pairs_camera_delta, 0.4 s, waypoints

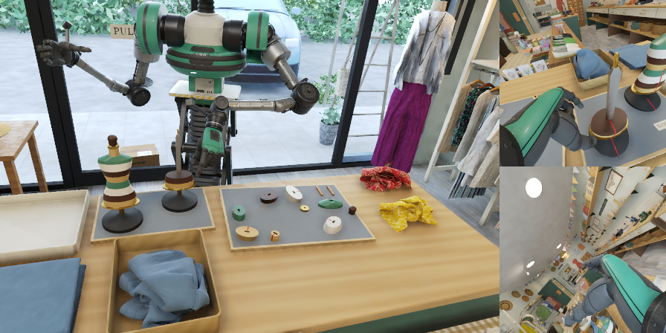R -543 -357 1033, 80 19 -56, -59 13 -80, 96, tips 15 -12 123, 21 106 124, 4 106 125, -13 107 122, -28 104 102. L -174 3 1121, -47 83 30, -31 -47 83, 41, tips 15 -8 125, 15 -84 126, 6 -44 65, -10 -42 57, -22 -40 52. Base. Camera 697, 7 -88 -48

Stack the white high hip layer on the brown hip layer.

R: position x=+0 y=+0 z=+0 | L: position x=+129 y=+31 z=-42 rotation rx=+0.8 ry=-9.1 rz=-4.7 grip=+11 thumb thumb_x=+0 thumb_y=+8 thumb_z=+0 index index_x=+0 index_y=-9 index_z=+0 middle middle_x=+0 middle_y=+1 middle_z=+8 ring ring_x=+0 ring_y=+2 ring_z=+9 little little_x=+0 little_y=+0 little_z=+6 | base forward=+0 left=+0 turn_left=+0.0
